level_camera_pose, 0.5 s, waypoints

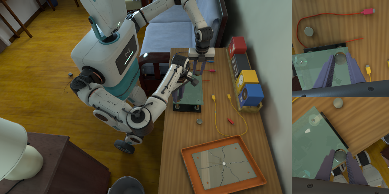R 83 749 511, 0 100 0, -80 0 -61, 31. L 220 750 687, 0 100 0, 99 0 -14, 31. Base. Camera 861, -10 81 58, 99 12 0
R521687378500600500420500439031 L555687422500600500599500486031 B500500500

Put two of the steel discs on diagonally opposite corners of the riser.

R521688378500600499413499451021 L555688422500600500595500467001
